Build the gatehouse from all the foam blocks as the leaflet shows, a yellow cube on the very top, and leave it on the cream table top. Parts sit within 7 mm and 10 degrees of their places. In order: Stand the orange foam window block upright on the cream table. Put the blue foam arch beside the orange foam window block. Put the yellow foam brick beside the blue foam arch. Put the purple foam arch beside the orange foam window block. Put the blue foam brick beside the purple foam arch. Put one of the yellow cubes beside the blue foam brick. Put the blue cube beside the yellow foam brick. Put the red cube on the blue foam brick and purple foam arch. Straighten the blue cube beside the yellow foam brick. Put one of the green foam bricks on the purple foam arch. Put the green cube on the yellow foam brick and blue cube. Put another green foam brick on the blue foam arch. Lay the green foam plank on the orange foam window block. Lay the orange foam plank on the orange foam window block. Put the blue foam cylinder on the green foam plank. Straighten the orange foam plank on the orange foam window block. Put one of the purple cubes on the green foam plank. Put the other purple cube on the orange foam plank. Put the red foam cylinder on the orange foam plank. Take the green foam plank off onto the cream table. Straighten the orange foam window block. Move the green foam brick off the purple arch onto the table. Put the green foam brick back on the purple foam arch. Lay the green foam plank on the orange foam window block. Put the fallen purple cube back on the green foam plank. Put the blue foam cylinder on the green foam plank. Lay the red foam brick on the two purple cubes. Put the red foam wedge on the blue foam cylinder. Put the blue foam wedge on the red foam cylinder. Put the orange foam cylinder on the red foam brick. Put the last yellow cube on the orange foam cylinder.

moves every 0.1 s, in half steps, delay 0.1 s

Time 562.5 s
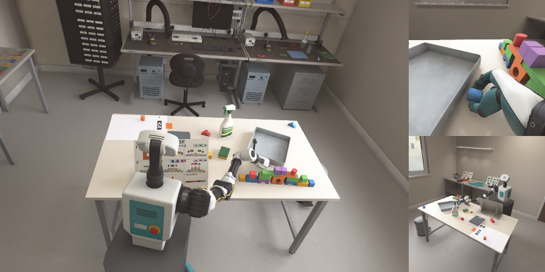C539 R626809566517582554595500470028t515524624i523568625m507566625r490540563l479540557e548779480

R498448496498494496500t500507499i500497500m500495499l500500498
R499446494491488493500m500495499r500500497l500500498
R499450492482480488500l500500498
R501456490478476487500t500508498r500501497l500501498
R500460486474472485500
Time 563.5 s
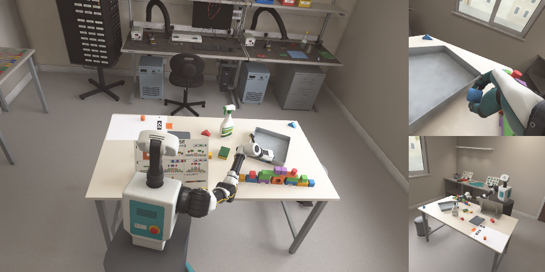C539 R627791559519593531596476512029t515523624i524568626m507566625r490542557l478541552e552779477

R501470476474470483500
R501472476474470483500
R499470476473472481500
R499472476475472481500
R499472478475472481500
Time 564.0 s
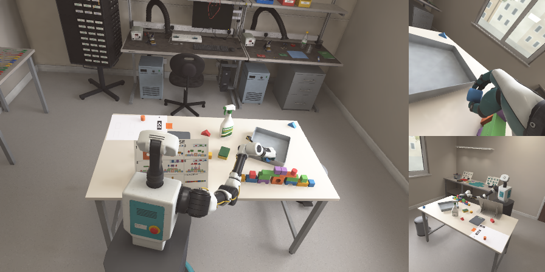C539 R627785553527595516586469540029t515523624i524568626m507566625r490542557l478541552e555781473

R499472476475470479500
R499470476475472479500
R499472476473472481500
R499474476473472481500
R499472476475472481500
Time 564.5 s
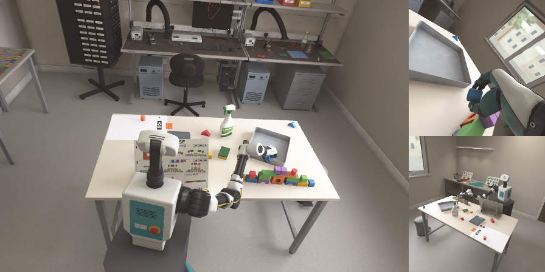C539 R628780548540592504568467566029t515523624i524568626m507566625r490542557l478541552e558782469

R499472474475472479500
R499472476475472479500
R499474474475472477500
R499474474475472477500
R499476474475474477500
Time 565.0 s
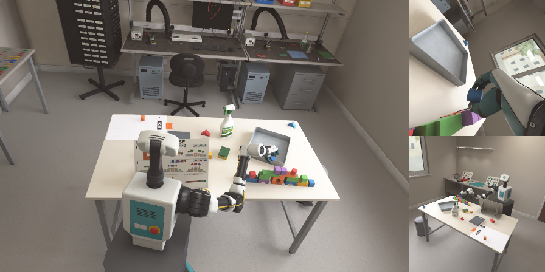C539 R629774542554584497547472584029t515523624i524568626m507566625r490542557l478541552e562783464

R499476474475474477500
R498476472477474477500
R500478470477472477500
R500482468475474477500
R500488468475474477500
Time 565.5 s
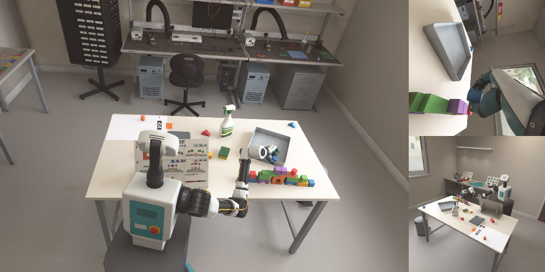C539 R630770536570571495523484596029t515523624i524568626m507566625r490542557l478541552e567784456

R498498470477474479500
R499510476479476480500
R498516484482480484500
R497516492486486488500
R498508498493492493500
